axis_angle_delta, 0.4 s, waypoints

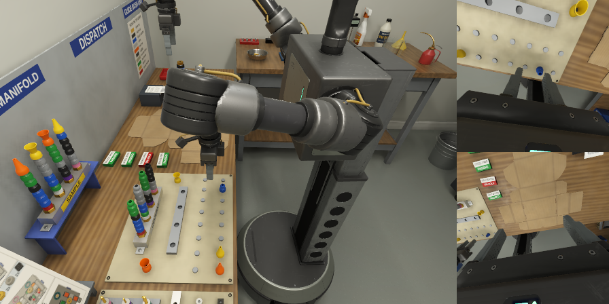R 556 -288 395, 0 0 -100, 0 -100 0, 110. L 404 136 134, 0 0 -100, -5 -100 0, 39. Base. Camera 379 734 726, -4 -76 -65, -100 4 2

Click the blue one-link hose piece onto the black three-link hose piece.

right position: 0.0 0.0 0.0
left position: -4.1 -3.2 -3.6; rotation: 0.02 0.33 -0.94 0.7
base: 0.0 0.0 0.0
